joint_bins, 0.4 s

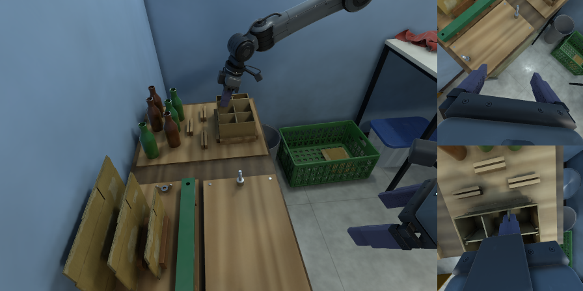R joints -16 4 26 88 -15 -56 22, 336 -458 86, 26 -15 -95, -50 -86 0, 2. L joints 44 47 -78 91 -43 -3 -148, 446 144 215, 10 -55 -83, -99 -10 -5, 94. Torso joints 727. Base. Camera 759 192 593, -37 -63 -68, -83 56 -7

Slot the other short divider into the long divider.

131 130 125 115 133 137 126 44 128 128 128 128 128 128 128 255 128 128 128 128
